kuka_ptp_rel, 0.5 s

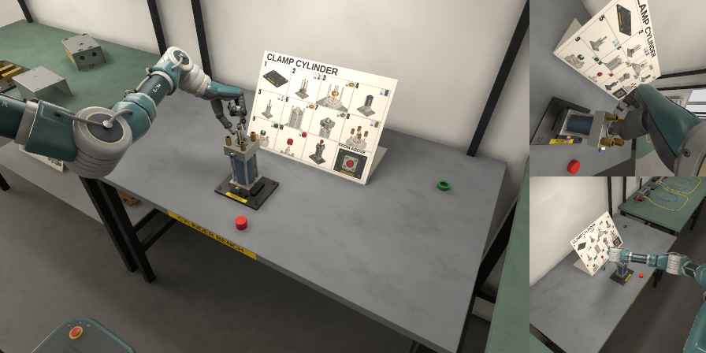R joints 41 34 -43 71 4 -78 36, 638 -361 195, -18 -47 -87, 94 -35 0, 6, tips 16 32 124, 16 61 126, 7 45 63, -10 43 56, -22 42 51. Torso joints 900. Base. Camera -13 -886 771, 61 42 -67, 52 -85 -6

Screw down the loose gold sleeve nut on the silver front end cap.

PTP_REL {A1 -3.50, A2 12.85, A3 -3.95, A4 8.31, A5 17.28, A6 24.75, A7 -23.78}
GRIP(8.3)
SET_thumb({thumb_x -1.0, thumb_y -2.0, thumb_z 0.1})
SET_index({index_x -0.1, index_y 1.6, index_z -0.9})
SET_middle({middle_x 0.0, middle_y -1.5, middle_z 3.7})
SET_ring({ring_x 0.1, ring_y -2.2, ring_z 4.1})
SET_little({little_x -0.4, little_y -1.0, little_z 4.1})
